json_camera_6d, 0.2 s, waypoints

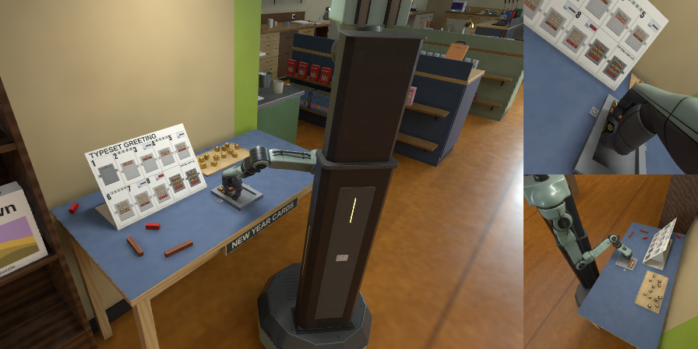R -126 86 1412, -7 84 54, -72 -41 55, 10, tips 19 35 148, 21 76 150, 8 54 76, -14 51 68. Base. Camera 835, 4 -86 -51
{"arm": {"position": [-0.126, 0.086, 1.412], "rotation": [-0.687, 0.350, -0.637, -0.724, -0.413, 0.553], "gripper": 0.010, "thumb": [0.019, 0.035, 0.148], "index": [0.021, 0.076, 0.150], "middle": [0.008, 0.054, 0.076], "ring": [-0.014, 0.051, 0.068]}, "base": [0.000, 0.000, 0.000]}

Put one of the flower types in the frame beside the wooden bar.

{"arm": {"position": [-0.126, 0.086, 1.412], "rotation": [-0.687, 0.350, -0.637, -0.724, -0.413, 0.553], "gripper": 0.013, "thumb": [0.019, 0.034, 0.148], "index": [0.021, 0.076, 0.150], "middle": [0.008, 0.054, 0.076], "ring": [-0.014, 0.051, 0.068]}, "base": [0.000, 0.000, 0.000]}
